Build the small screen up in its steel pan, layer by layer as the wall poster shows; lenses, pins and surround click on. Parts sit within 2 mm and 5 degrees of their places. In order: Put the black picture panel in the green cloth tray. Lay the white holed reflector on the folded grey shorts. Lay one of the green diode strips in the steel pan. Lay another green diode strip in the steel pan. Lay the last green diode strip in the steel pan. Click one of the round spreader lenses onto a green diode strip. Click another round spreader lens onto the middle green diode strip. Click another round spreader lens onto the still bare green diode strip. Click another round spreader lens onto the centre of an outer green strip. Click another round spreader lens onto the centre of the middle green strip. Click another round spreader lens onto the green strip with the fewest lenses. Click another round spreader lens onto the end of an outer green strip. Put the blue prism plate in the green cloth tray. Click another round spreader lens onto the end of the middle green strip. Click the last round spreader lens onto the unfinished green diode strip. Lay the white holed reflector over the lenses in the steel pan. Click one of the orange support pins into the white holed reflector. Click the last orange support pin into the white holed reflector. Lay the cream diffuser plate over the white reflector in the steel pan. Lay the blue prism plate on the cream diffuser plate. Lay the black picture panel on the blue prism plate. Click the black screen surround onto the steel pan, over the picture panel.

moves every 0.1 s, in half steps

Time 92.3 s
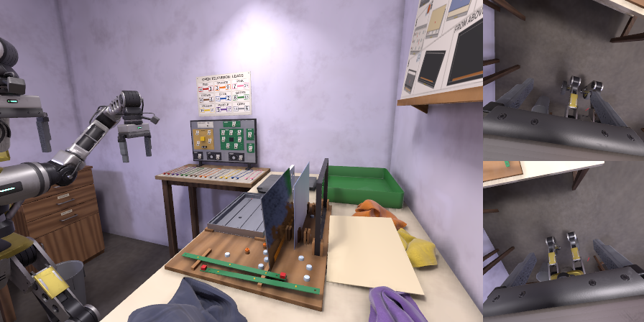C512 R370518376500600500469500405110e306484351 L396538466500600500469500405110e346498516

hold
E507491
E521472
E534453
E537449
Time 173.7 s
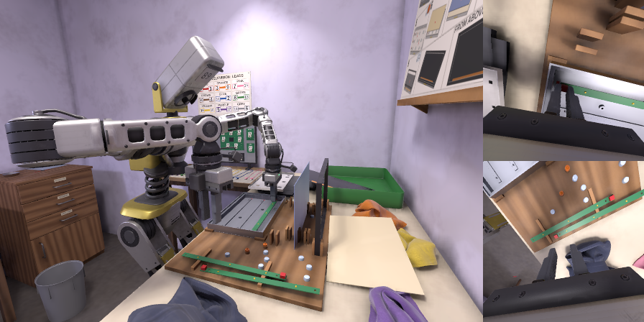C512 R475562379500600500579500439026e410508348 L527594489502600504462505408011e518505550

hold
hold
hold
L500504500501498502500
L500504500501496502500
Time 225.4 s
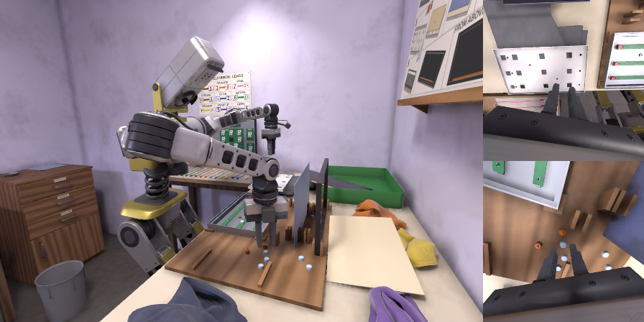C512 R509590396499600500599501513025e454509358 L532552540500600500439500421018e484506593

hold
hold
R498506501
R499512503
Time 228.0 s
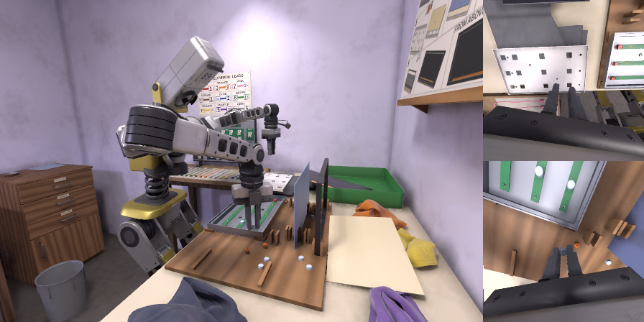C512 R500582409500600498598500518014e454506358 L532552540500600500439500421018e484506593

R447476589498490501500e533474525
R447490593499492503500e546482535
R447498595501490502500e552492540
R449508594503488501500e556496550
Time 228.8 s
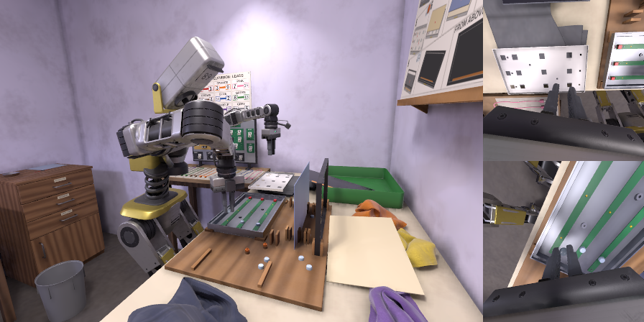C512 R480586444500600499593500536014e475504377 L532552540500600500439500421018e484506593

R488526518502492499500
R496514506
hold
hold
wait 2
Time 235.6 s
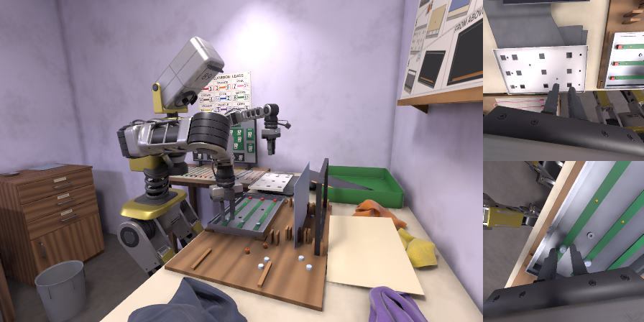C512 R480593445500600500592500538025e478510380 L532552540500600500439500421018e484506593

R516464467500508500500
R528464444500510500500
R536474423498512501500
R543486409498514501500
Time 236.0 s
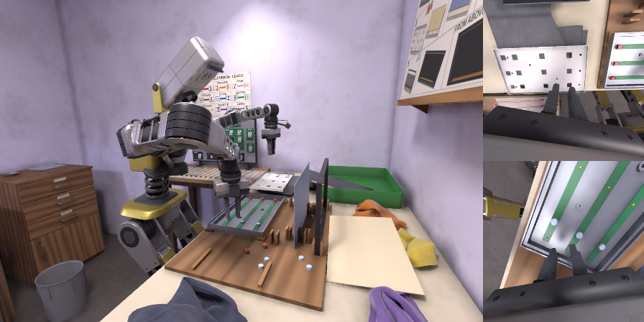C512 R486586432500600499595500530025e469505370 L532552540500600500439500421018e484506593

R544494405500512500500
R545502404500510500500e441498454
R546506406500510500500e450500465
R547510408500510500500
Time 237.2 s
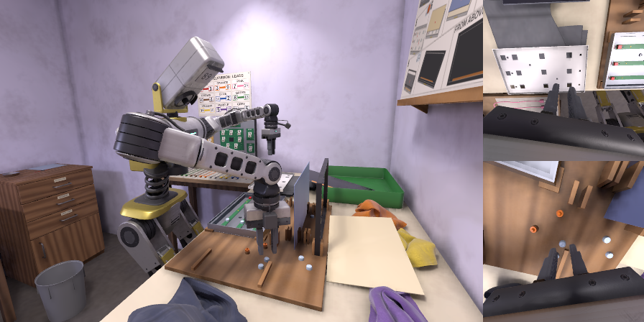C512 R509590387500600500599500513025e450509356 L532552540500600500439500421018e484506593

R500500500500500500500
R500500500
hold
R499504503
R499510503
R497516503
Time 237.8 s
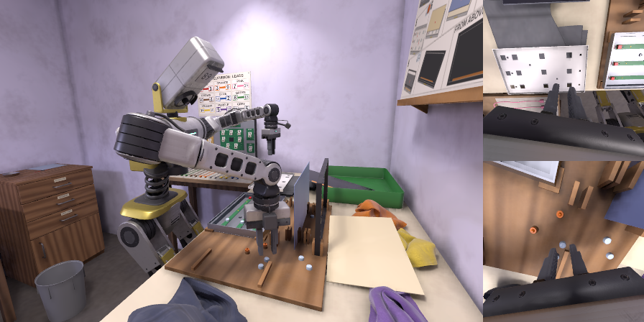C512 R509591388500600500599500513025e450510356 L532552540500600500439500421018e484506593

R497522503
R500522504
R501520502
R500514500
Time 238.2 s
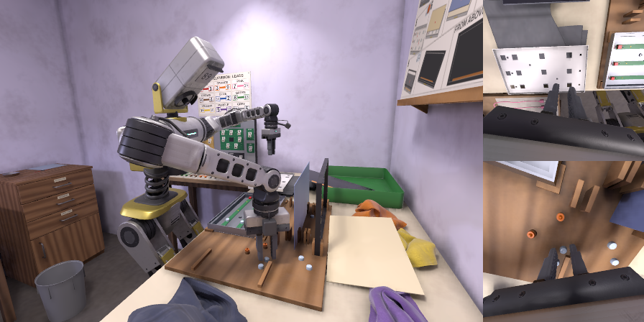C512 R509596388500600500599500513025e451511356 L532552540500600500439500421018e484506593

R500510500
Re506496504
R500502500
hold
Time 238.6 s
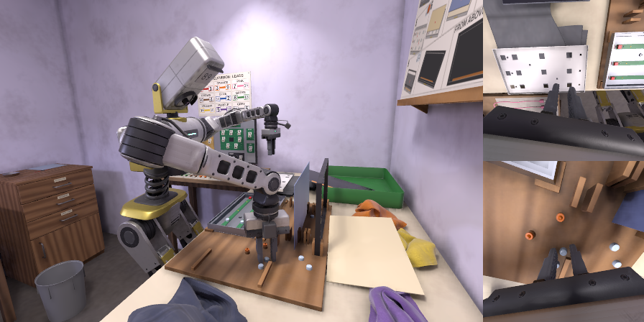C512 R509597388500600500599500513025e452511356 L531552540500600500439500421018e484506593

hold
R500500500500500500476
hold
hold
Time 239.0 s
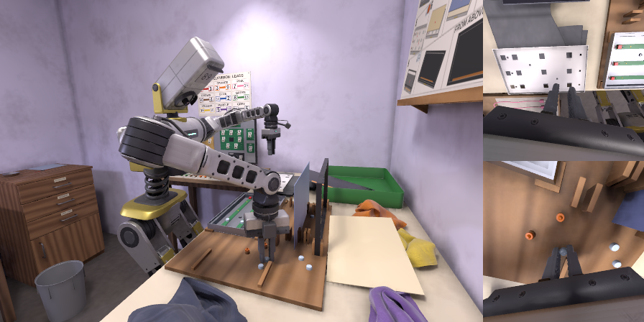C512 R509597388500600500599500513014e452511356 L532552540500600500439500421018e484506593

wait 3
R499496503
R500488504
R501474517
R501458537
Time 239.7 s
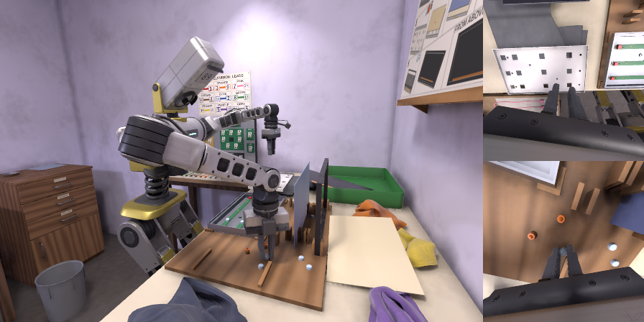C512 R509594390500600500599500513014e452510357 L532552540500600500439500421018e484506593

R503452557
R506454578
R508464593
R508474599
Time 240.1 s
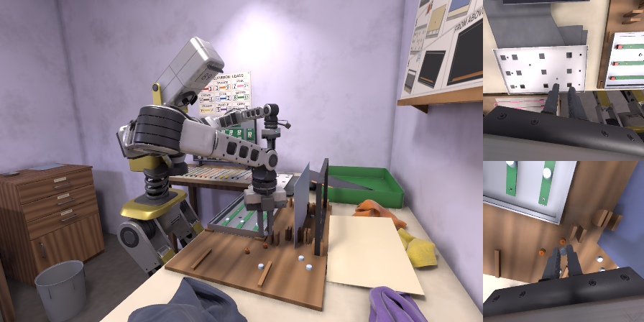C512 R510585405500600499599500513014e459506361 L532552540500600500439500421018e484506593

R510482603e558482549
R512488604e563484560
R514490603
R514492603
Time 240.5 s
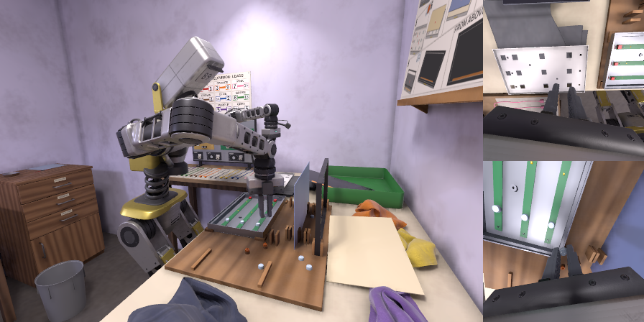C512 R512582427500600499599500513014e472503373 L532552540500600500439500421018e484506593

R512496604
R512504604
R510514594
R508528579
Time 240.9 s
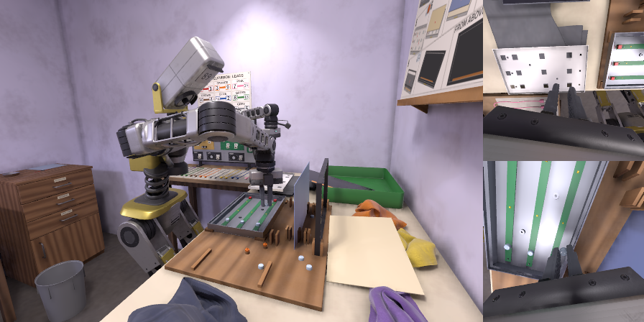C512 R515582449500600499599500513014e483504389 L532552540500600500439500421018e484506593

R504532555
R502528530
R500518511
R499508503
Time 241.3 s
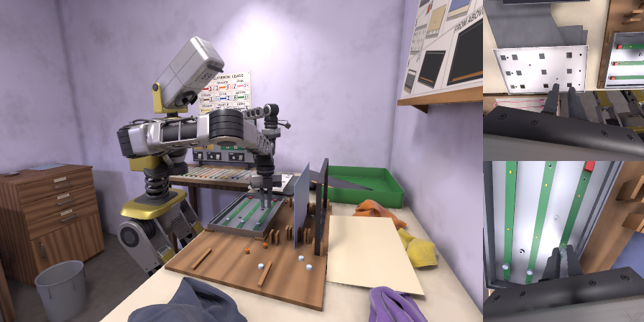C512 R516588457500600500599500513014e486508396 L532552540500600500439500421018e484506593

R500502500
hold
hold
R500506500
R500514500
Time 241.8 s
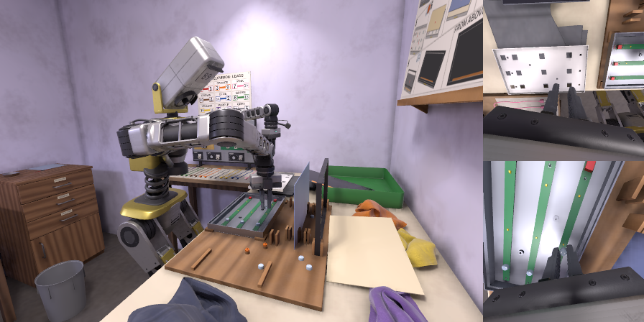C512 R516589457500600500599500513014e486508396 L532552540500600500439500421018e484506593

R500522500
R500524500
R500524500
R500522500
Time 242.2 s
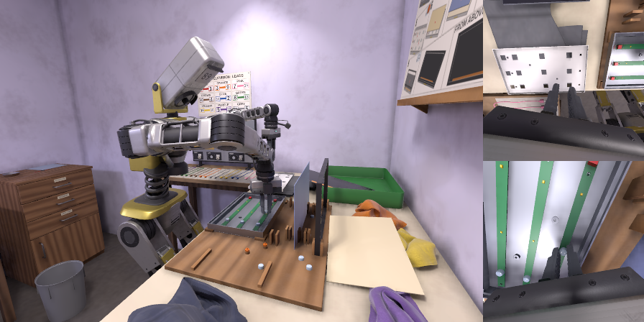C512 R516594457500600500599500513014e487511397 L532552540500600500439500421018e484506593

R500520500
R500520500
R500524500
R500524500
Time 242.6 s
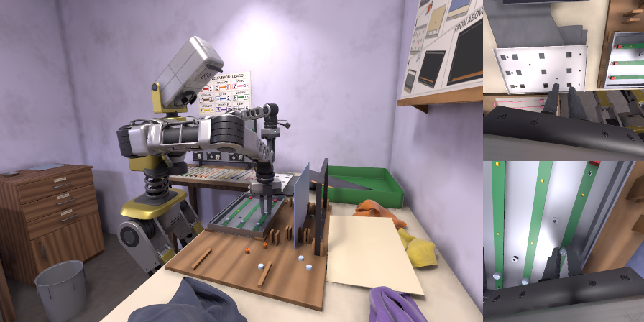C512 R516595457500600499599500513014e487512397 L531552540500600500439500421018e484506593

R500522500
R500516500
R500510500
R500506500
R500504500
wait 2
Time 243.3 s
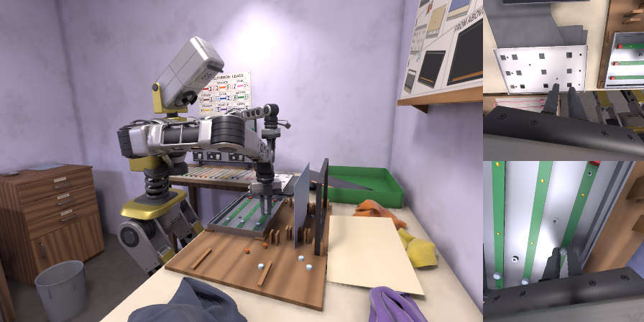C512 R516595457500600499599500513014e487512397 L531552540500600500439500421018e484506593

R500500500
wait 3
R500500500500500500511
hold
hold
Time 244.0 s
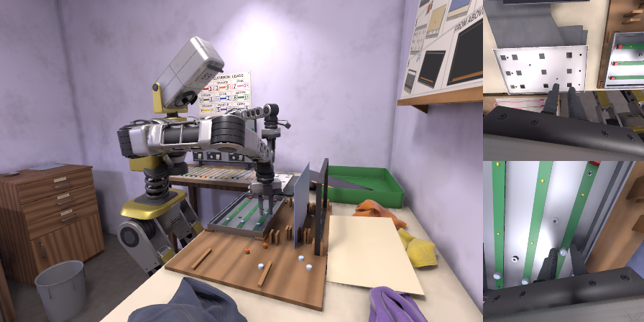C512 R516595457500600500599500513025e487512397 L532552540500600500439500421018e484506593

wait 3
R500498500
R498490496
R493480488503502501500
R482470473503506503500
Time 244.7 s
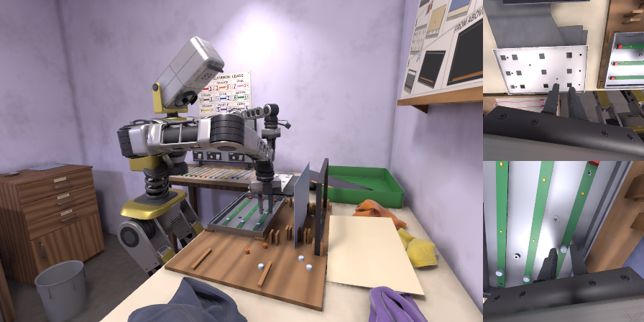C512 R515593456500600500599500512025e486511395 L532552540500600500439500421018e484506593

R468464453507510506500
R458464433508514508500
R454472420508518509500
R457480412509524511500
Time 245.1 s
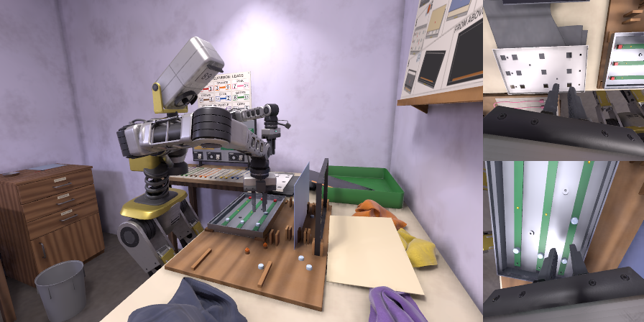C512 R507585443496600506600504503025e477507380 L532552540500600500439500421018e484506593

R464490407507528510500
R477500401503530507500
R489508400501530506500
R502512399498530505500
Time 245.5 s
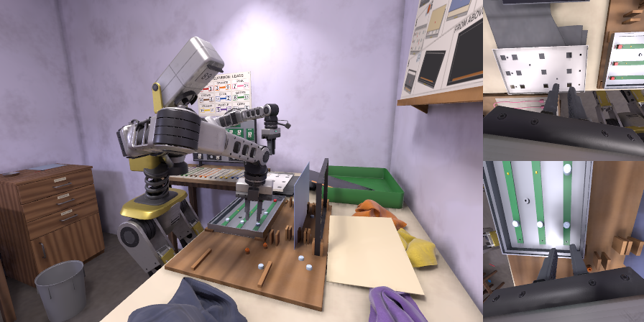C512 R502585422492599511598510481025e462507363 L531552540500600500439500421018e484506593

R513512399494530502500e453498468
R527512401494528501500e464500477
R542510405493526499500e482504488
R553510411490526498500
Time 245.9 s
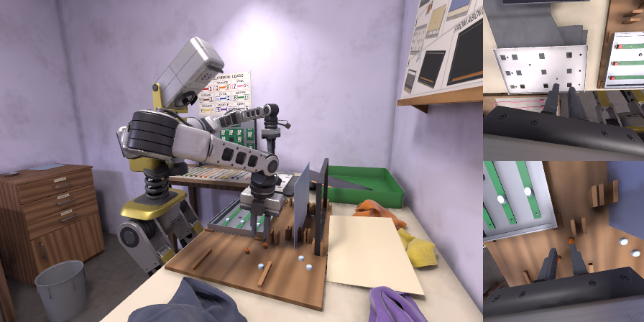C512 R507587401493599509592510461025e454508358 L531552540500600500439500421018e484506593

R563510418489524496500
R573510427491522495500
R581510436491520495500
R584508448491516495500
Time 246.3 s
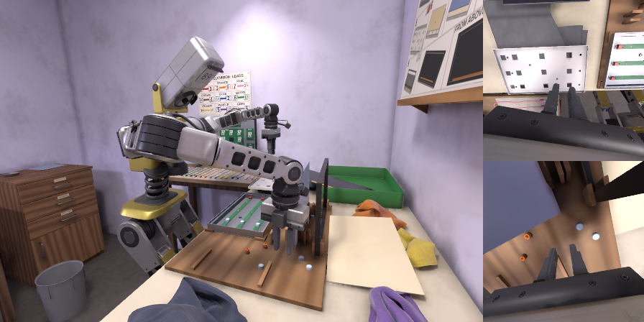C512 R522589385497600504584505445025e459510361 L532552540500600500439500421018e484506593

R578506459493514494500
R560504472496510495500
R537504486497506497500
R517502495
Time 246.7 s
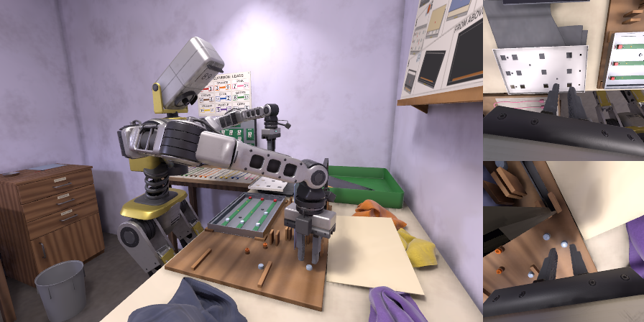C512 R534590378499600501579501439025e467513367 L532552540500600500439500421018e484506593

hold
R501498502
hold
R501502502
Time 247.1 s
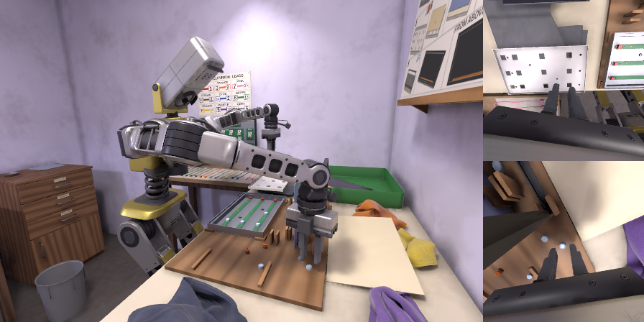C512 R535590378500600500579500439025e467513367 L532552540500600500439500421018e484506593

R498508501
R499514503
R497520503
R499522503
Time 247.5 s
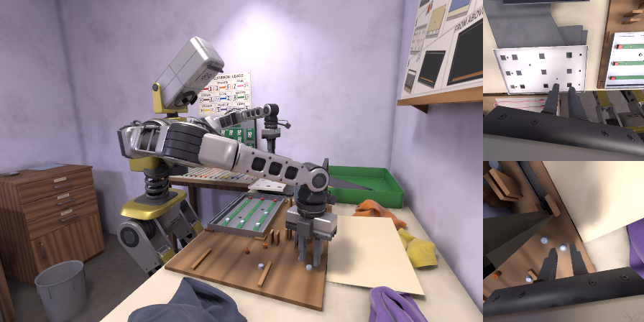C512 R535593379500600500579500439025e468515367 L532552540500600500439500421018e484506593

R498520501
R500514500
R500510500
R500506500
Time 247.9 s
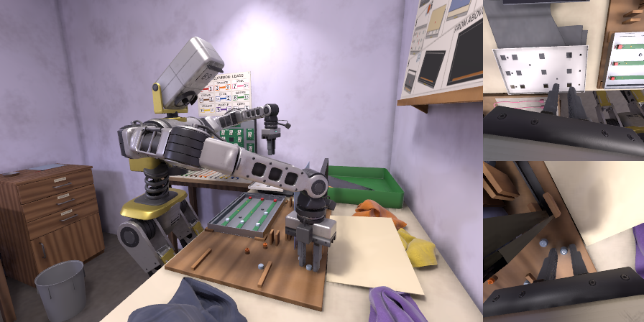C512 R535596379500600500579500439025e468516368 L532552540500600500439500421018e484506593

hold
R500502500500500500475
hold
hold
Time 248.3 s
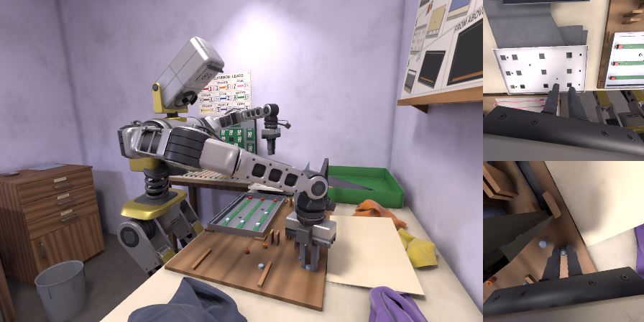C512 R535597379500600500579500439014e468517368 L532552540500600500439500421018e484506593

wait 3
R500498500
R498492501
R493484503499498498500
R476470510499492498500
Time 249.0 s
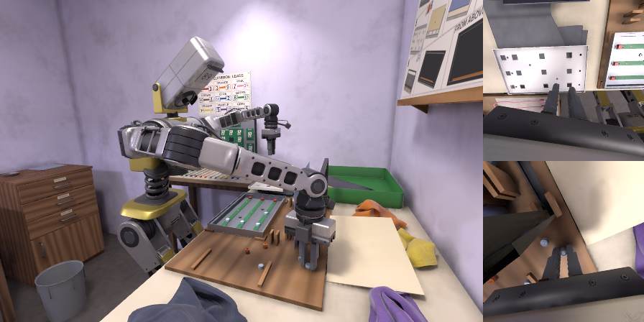C512 R534595379500600500580500439014e467516367 L532552540500600500439500421018e484506593

R456454519500484496500
R437446532500476496500
R426444541500470496500e438454464
R425448554498466496500
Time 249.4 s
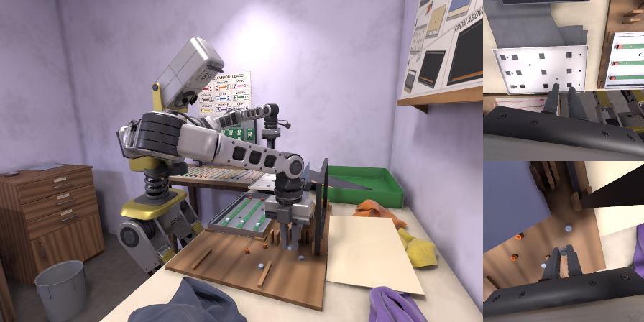C512 R522584385504600500588496453014e456507359 L531552540500600500439500421018e484506593

R431454567498464496500
R445464583499464498500
R459474596500464500500
R475484607498466501500
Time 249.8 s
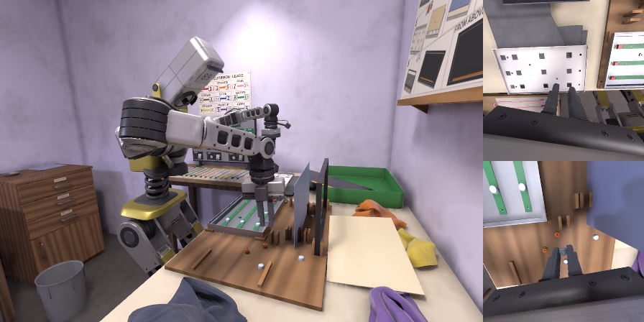C512 R510576402507600500597493478014e453502358 L531552540500600500439500421018e484506593

R483494610498468501500
R490502611499470503500
R494508612499470503500e574492564
R496512611499472503500e572494571
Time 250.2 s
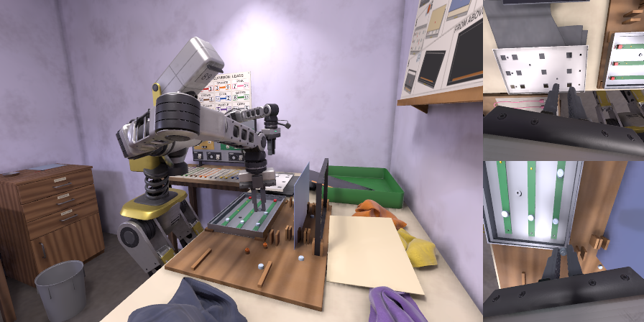C512 R507576426505600499600495501014e466500369 L532552540500600500439500421018e484506593

R496516611500472504500e568500575
R493522610500470504500e565512579
R490526607500468504500
R483530597502470504500
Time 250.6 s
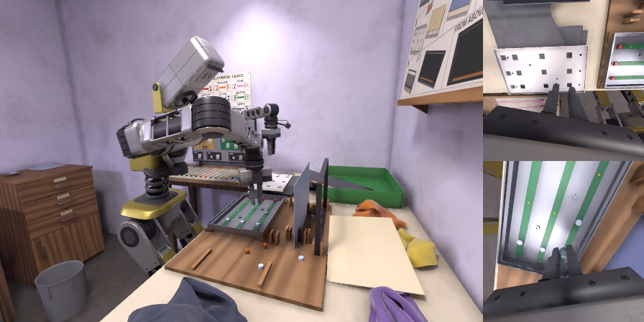C512 R506581449502600499597498523014e480502386 L532552540500600500439500421018e484506593

R479536581502472504500
R482534554501480502500
R490528528501488502500
R497516512
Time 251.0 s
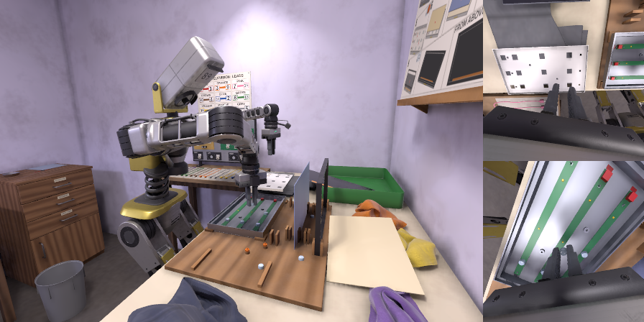C512 R502588462500600500593500537014e486507396 L532552540500600500439500421018e484506593

hold
R500500500
hold
hold
R500506500
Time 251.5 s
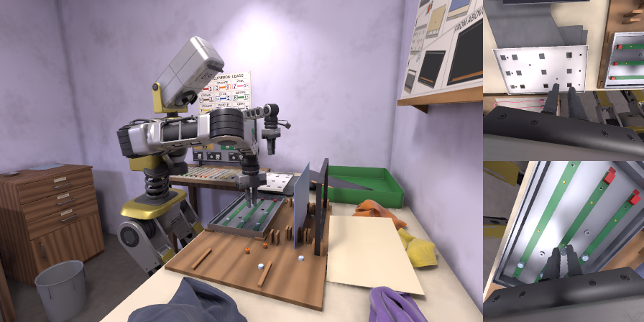C512 R502588462500600500593500538014e486508397 L532552540500600500439500421018e484506593

R500514500
R498524501
R498530501
R498530501
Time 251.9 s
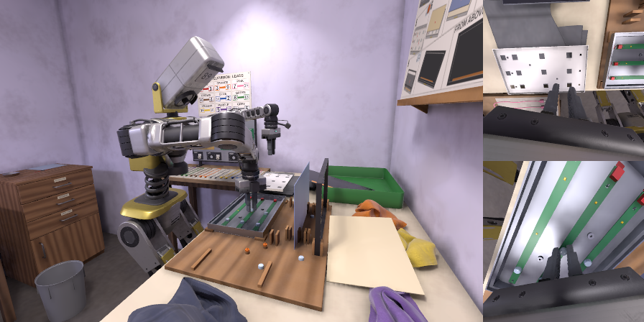C512 R502594462500600500593500538014e487510397 L532552540500600500439500421018e484506593

R500526500
R499520498
R499524498
R499522498
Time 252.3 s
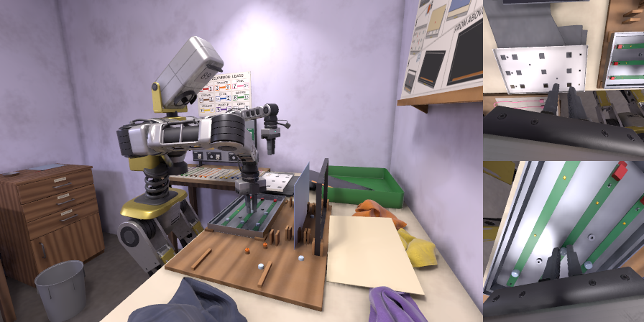C512 R502595463500600500593499538014e487511398 L531552540500600500439500421018e484506593

R499516498
R499512498
R499506498
R499504498
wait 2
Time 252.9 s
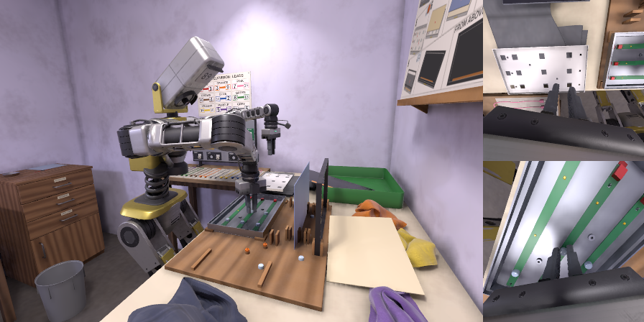C512 R502595463500600500593500538014e487511398 L531552540500600500439500421018e484506593

R500500500
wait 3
R500500500500500500511
hold
hold
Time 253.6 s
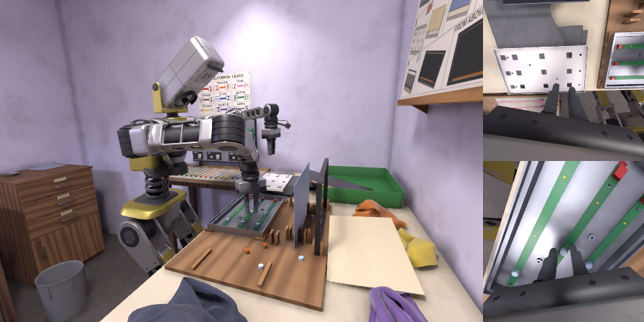C512 R502595463500600500593500538025e487511398 L532552540500600500439500421018e484506593

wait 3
R500498500
R500490496
R501480487500504500500
R506466469503512501500
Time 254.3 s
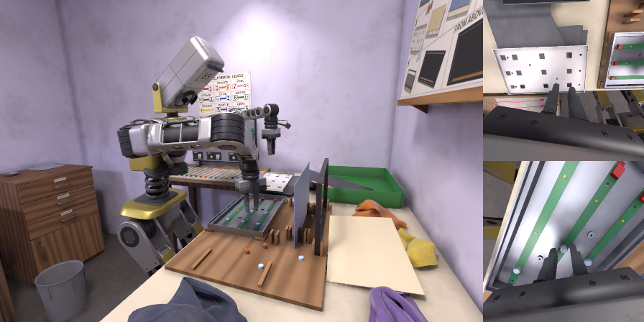C512 R502593461500600500593500537025e486510396 L532552540500600500439500421018e484506593

R510456448504518500500
R512458423504522500500
R511464406507526501500
R510474398507528501500
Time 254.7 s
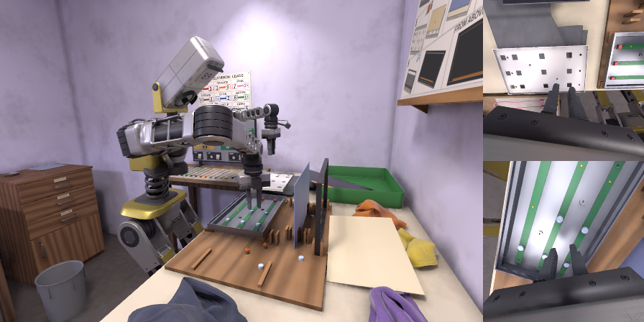C512 R504584446500600504598499521025e478505381 L532552540500600500439500421018e484506593

R508482394507526501500
R506492393507522501500
R506500393508522499500
R508506392508524499500e424510440
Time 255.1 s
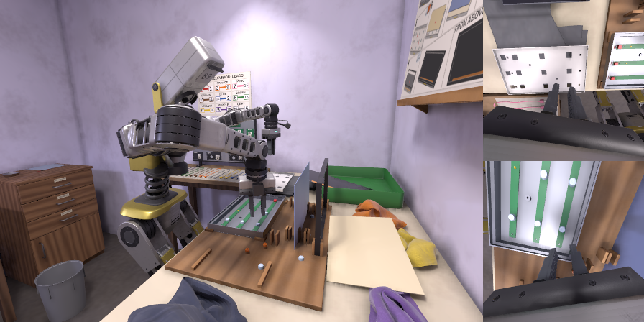C512 R506582423501599511600498504025e462506364 L532552540500600500439500421018e484506593

R513512394509524500500e431514452
R523516398511524500500e443518464
R534522402513526499500e453522472
R550524415514526498500e479524487
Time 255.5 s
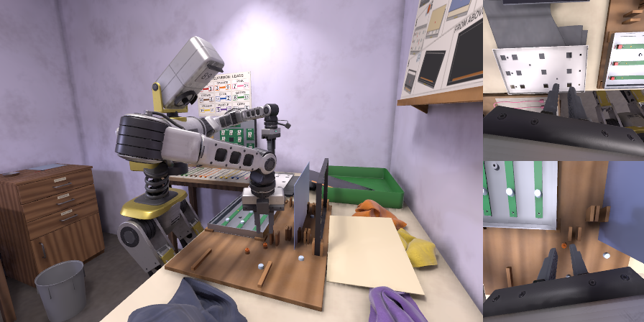C512 R510585401504598518599498485025e449510355 L531552540500600500439500421018e484506593

R568524431516528497500e504526500
R583520451516526497500e530526513
R584514468515524495500e542526521
R569508483512518497500e537516521
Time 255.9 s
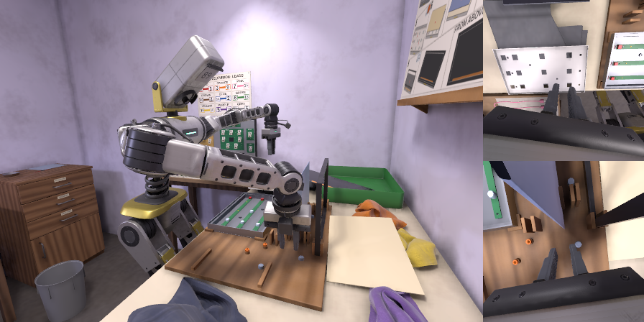C512 R526589390511595529594500466025e454516357 L532552540500600500439500421018e484506593

R547504493506512498500
R524500500
hold
R501500502502500499500
